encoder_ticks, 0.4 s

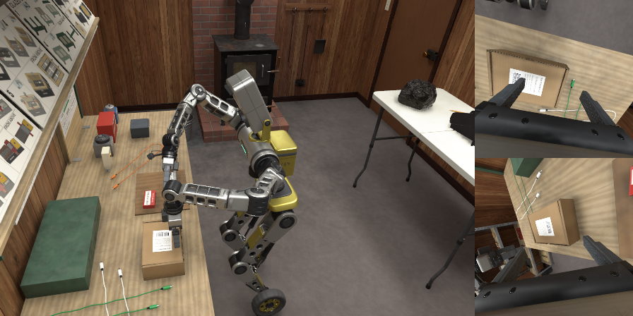R joints 127 11 -128 92 -28 23 49, 486 97 205, 22 67 -71, -4 -72 -70, 110. L joints 125 57 -119 84 -72 93 20, 474 369 199, 1 0 -100, 5 100 0, 108. Torso joints 359. Base. Camera 516 1331 1214, -22 -79 -57, -97 25 3
3494,2177,597,3099,1733,2305,2607,110,3469,2696,693,3001,1229,3103,2271,108,359,0,0,2048

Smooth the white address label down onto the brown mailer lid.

3496,2185,597,3103,1733,2311,2604,110,3505,2716,676,3002,1233,3128,2251,108,359,0,0,2048
